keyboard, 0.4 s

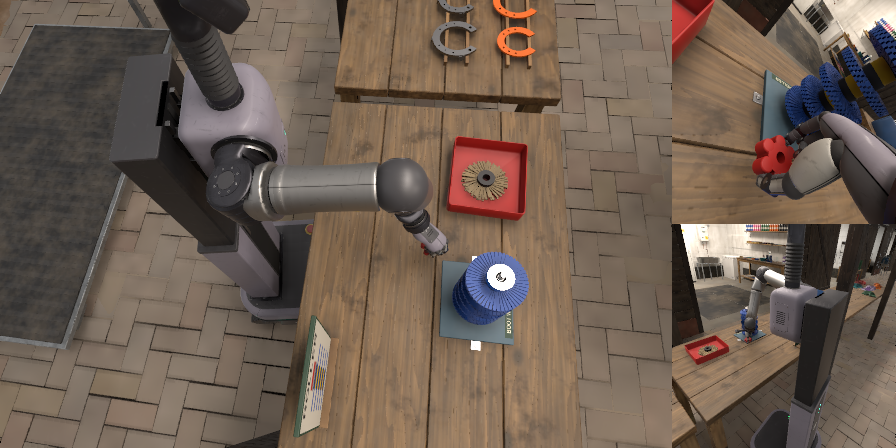R 163 1077 366, 0 100 0, 76 0 -65, 24, tips 13 12 104, 12 61 105, 5 37 57, -9 34 51. Base. Camera 1141, -7 92 37, 100 8 0

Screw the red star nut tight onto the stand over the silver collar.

> d17 r93 s20 x15 thumb 1 5 0 index 1 -4 0 middle 0 0 -3 ring 0 1 -2
